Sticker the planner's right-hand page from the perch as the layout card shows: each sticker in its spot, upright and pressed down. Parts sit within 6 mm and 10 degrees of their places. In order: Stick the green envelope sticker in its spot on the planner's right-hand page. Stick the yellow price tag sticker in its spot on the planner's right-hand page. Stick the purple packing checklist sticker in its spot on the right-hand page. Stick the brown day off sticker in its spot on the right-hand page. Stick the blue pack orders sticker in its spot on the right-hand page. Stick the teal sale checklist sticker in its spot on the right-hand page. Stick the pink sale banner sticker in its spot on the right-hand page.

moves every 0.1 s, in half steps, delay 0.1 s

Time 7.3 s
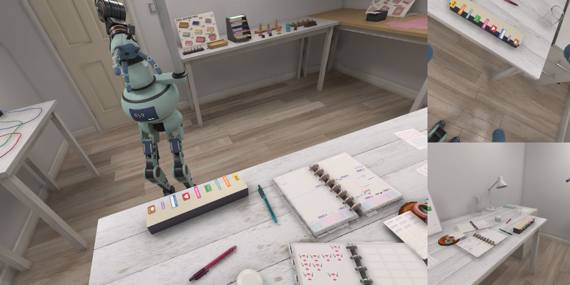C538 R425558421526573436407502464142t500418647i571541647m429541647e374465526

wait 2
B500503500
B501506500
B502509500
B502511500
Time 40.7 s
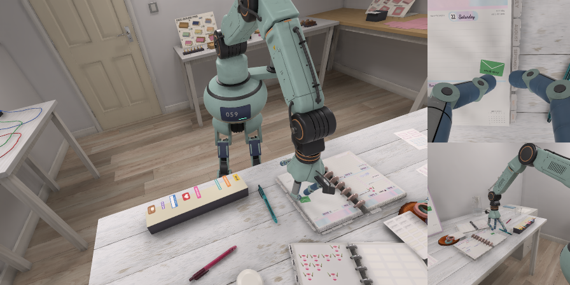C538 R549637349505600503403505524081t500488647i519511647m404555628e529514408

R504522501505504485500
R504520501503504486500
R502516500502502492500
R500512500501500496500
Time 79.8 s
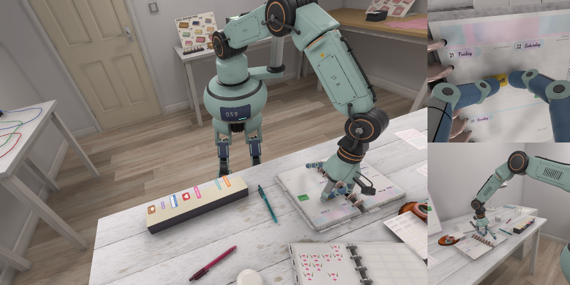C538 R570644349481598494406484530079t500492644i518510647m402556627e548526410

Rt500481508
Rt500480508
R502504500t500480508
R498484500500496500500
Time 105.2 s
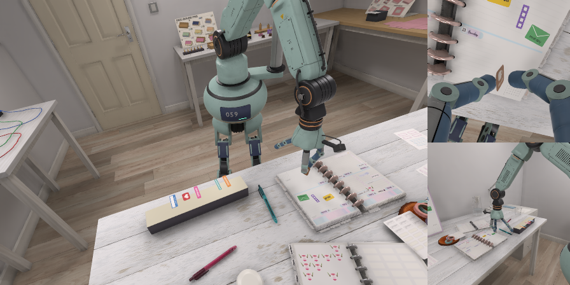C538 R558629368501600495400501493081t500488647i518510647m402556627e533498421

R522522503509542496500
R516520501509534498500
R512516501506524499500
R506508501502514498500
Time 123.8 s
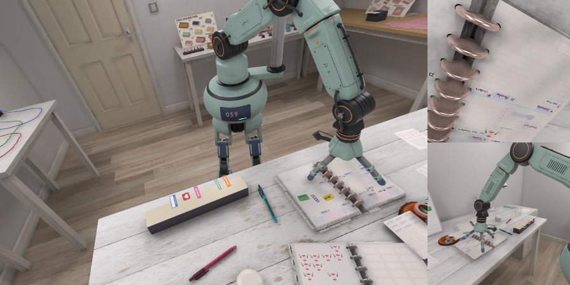C538 R590644373512599502597488522142t500389626i598557627m402556627e550515416

R500504500
R502504500499500504500
R500504500
R500504500500500502500
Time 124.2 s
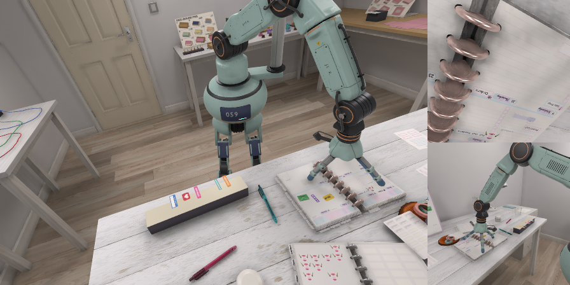C538 R590645373510599502597490522142t500389626i598557627m402556627e551516416

R500504500500500502500
R500504500499500504500
R500504500
R502504500500500502500
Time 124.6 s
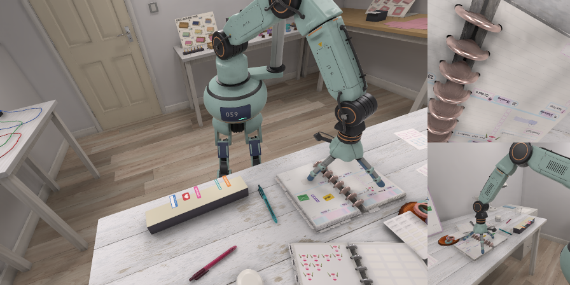C538 R590646372508600502597492522142t500389626i598557627m402556627e551516416

hold
R500500500
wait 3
R500502500
hold
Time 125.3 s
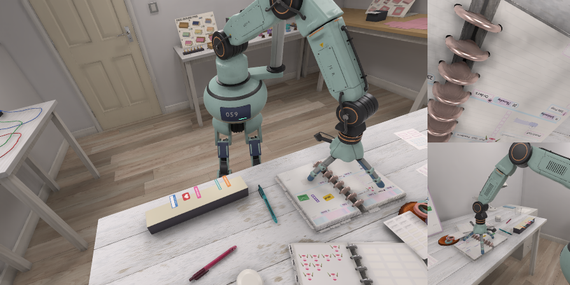C538 R590646372507600501597493522142t500389626i598557627m402556627e552517416

hold
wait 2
R500502500
hold
hold
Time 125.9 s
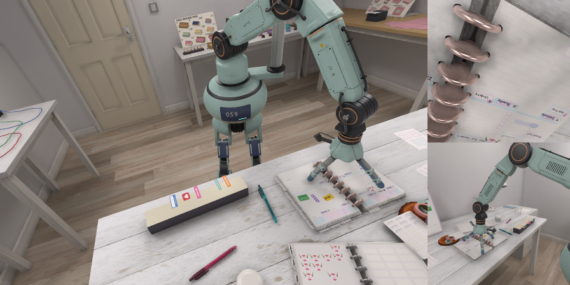C538 R590647372507600501597493522142t500389626i598557627m402556627e552517416

hold
hold
hold
R500502500
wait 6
R500496500
R500490500
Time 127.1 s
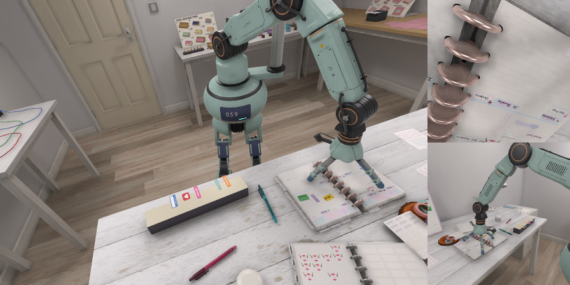C538 R590647372507600501597493522142t500389626i598557627m402556627e552517416

R500486500
R500486500
hold
hold
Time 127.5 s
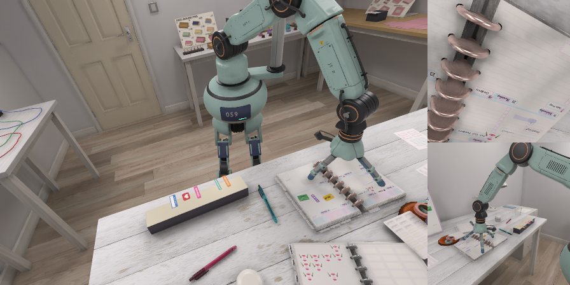C538 R590644372507600501597493522142t500389626i598557627m402556627e551516417

hold
R500500500
hold
R498508500
R498516500
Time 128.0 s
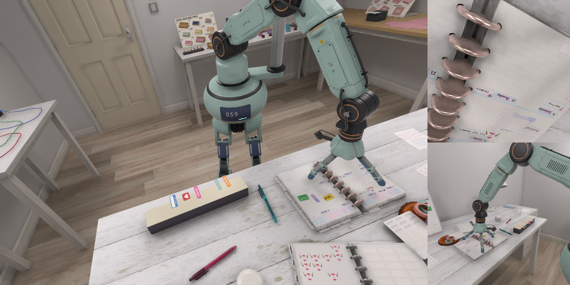C538 R590644372507600501597493522142t500389626i598557627m402556627e551515417

R498516498
R498510498
hold
R500502500
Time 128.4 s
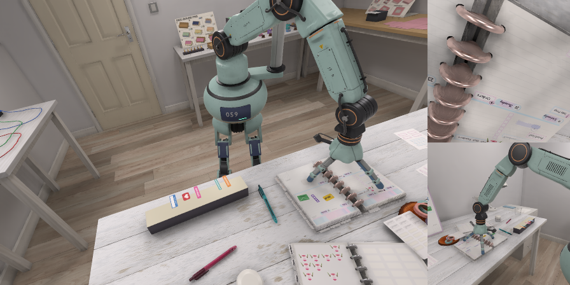C538 R590647372507600501597493522142t500389626i598557627m402556627e552518416

Rt500499500
hold
hold
R500494500t500501500
R500488500t500502500
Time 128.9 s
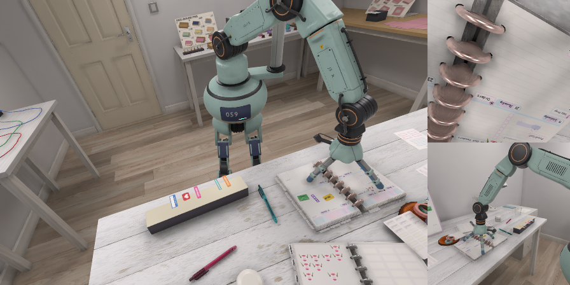C538 R590647372507600501597493522142t500387626i598557627m402556627e552518416

R500486500
R500488500t500499500
R500492500t500499500
Rt500499500
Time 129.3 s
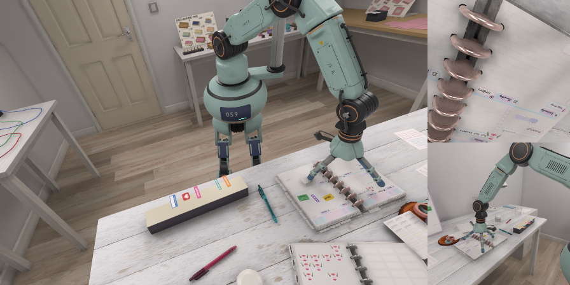C538 R590644372507600501597493522142t500388626i598557627m402556627e551516416

hold
hold
R500498500
R492482498
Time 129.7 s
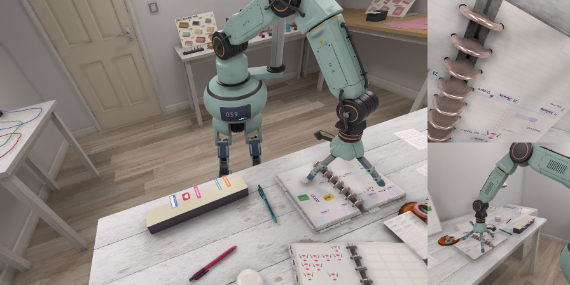C538 R590644372507600501597493522142t500388626i598557627m402556627e551516417

R484462497
R481452494
R481452494
R481456494
